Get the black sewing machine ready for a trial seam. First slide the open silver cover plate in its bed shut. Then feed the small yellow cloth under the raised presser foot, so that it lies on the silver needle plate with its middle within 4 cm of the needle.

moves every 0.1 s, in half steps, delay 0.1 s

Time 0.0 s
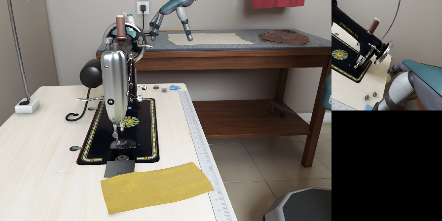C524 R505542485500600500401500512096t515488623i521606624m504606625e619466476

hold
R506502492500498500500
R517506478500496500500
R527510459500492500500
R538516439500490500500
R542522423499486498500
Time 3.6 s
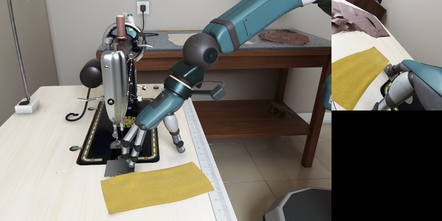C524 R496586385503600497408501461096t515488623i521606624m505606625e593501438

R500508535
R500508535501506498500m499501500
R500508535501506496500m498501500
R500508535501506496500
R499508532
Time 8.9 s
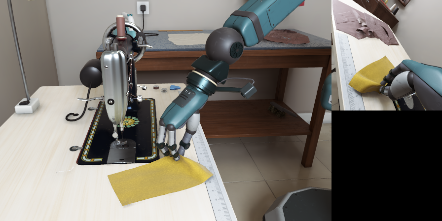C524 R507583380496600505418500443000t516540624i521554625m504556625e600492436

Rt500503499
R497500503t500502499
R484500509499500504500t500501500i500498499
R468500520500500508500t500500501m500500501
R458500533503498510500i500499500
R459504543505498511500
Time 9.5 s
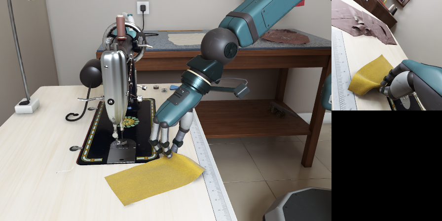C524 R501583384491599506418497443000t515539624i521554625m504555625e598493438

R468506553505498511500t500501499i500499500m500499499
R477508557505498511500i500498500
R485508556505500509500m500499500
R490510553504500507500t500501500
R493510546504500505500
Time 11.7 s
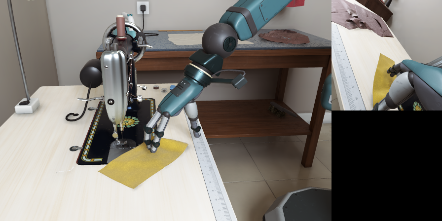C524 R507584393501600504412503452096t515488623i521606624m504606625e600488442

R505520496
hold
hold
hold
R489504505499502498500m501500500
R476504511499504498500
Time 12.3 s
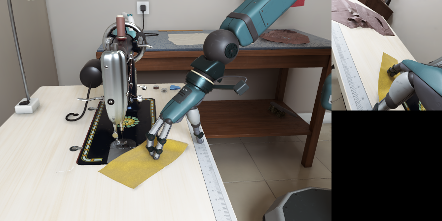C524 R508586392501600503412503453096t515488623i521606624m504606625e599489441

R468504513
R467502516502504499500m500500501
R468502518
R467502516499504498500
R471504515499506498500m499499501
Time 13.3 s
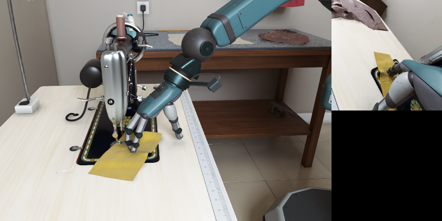C524 R495586398501600503409503458096t515488623i521606624m504607626e593496443

Rm499500500
hold
R501496502
R502484501m500499500
R517478508
R536484517500500500500
R539498520m501500500
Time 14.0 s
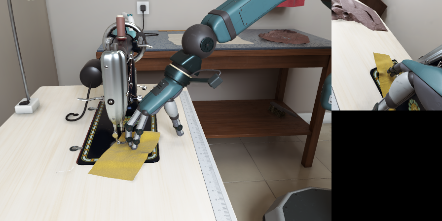C524 R498583399502600504409503458096t515488623i521606624m503607626e596491444

R530510516
R517516508
R507516502
R502514501
hold
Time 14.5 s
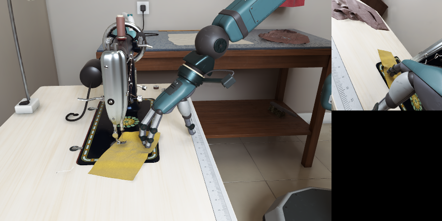C524 R503586402502600503409503458096t515488623i521606624m504607625e598489445

hold
hold
R492504509499502498500m499499500
R485504519499504498500
R482504524501504498500
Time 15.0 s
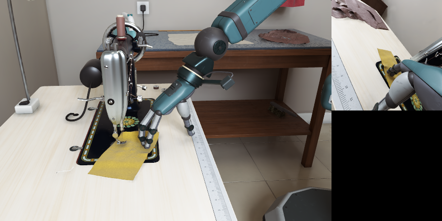C524 R502586403501600503409502459096t515488623i521606624m504607625e597489446

R485502521501504498500
R491502513
hold
R499504502m500498501
hold
R501500502
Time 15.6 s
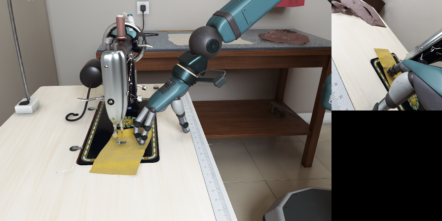C524 R500586406501600503408503461096t515488623i521606624m504606625e596490447

R502490501
R508474500
R524458503m500501500
R542452509
R563450515500498500500
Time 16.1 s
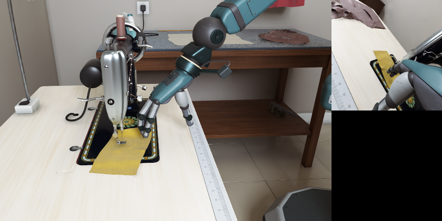C524 R505579407502600503408503461096t515488623i521606624m504606626e601484448

R576450517
R578452517500498500500
R569458515
R551470512501498498500
R533480507
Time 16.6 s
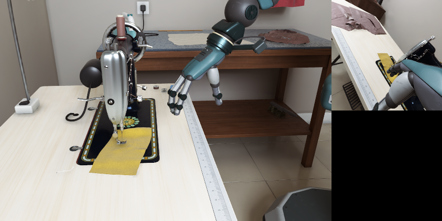C524 R522567411501600503409503459096t515488623i521606624m504606626e617470454

R518490503
hold
R500500500500500500500
hold
hold
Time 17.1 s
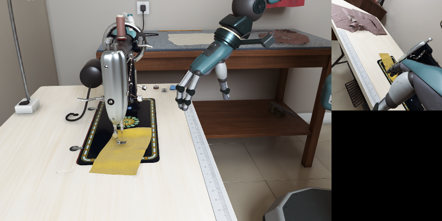C524 R525566412502600503409503459096t515488623i521606624m504606626e619468454

hold
hold
hold
hold
hold
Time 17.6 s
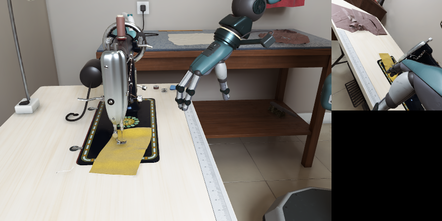C524 R525566412502600504409503459096t515488623i521606624m504606626e619468454

done
